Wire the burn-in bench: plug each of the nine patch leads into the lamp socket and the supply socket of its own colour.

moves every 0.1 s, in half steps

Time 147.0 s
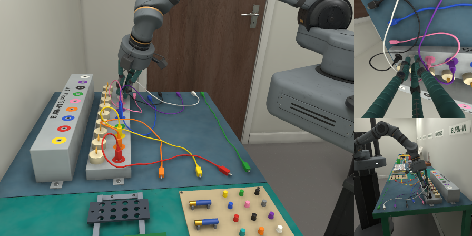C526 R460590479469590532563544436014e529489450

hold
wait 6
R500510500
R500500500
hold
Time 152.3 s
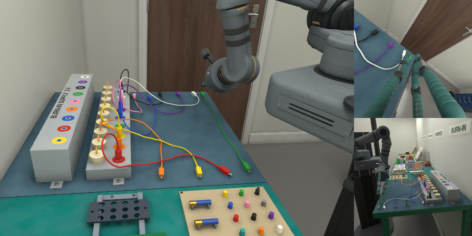C526 R534586497483544588504411546022e537495430

R503550511508492480500
R500522504502496492500
hold
R503498499
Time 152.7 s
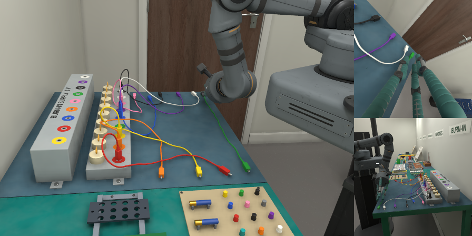C526 R534593499483542589493409542022e533505429

hold
R498502517
R495506545499502497500
R495512556
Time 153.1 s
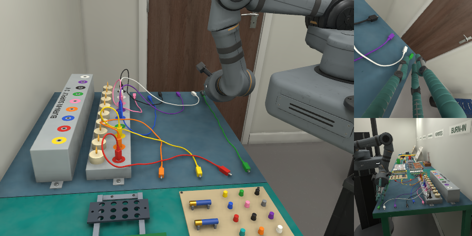C526 R534593503484543589493410542022e533504435

R494518549
R497522532
R497524519
R498518508
